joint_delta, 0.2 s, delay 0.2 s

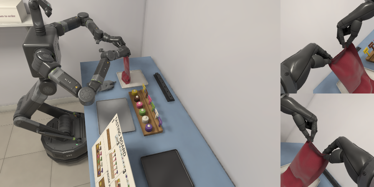R joints 60 40 -48 112 40 -45 31, 565 -65 1085, 52 38 -76, 62 45 64, 0, tips 14 41 125, 24 49 125, 7 51 126, -10 43 56, -22 42 51. L joints 98 42 -97 117 15 -48 85, 557 37 1085, 58 -29 -76, -68 34 -65, 0, tips 17 -45 125, 27 -53 126, 6 -50 127, -10 -43 56, -22 -42 51. Torso joints 288. Base. Camera 300 -1251 1770, 24 72 -66, 96 -26 7

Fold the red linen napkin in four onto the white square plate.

R486465473403492566455500t506537480i493482491m497481489r500500500l500500500 L451475487406442564515500t502463480i491520491m498519488r500500500l500500500 B500500500
